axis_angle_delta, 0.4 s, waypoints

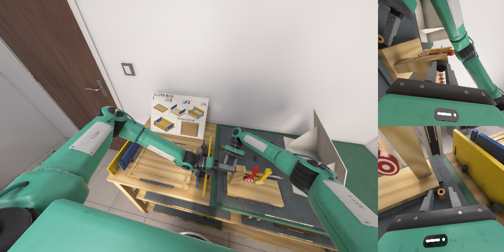R 548 -123 41, -79 21 -58, 25 97 0, 38. L 463 -110 173, 1 -100 -3, -31 -3 95, 22. Base. Camera 138 18 720, 71 16 -69, 22 -98 0

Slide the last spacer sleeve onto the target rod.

right position: 0.0 0.0 0.0; gripper: 0.0
left position: 0.0 0.0 0.1; rotation: -0.25 -0.30 -0.92 0.2; gripper: 0.0
base: 0.0 0.0 0.0
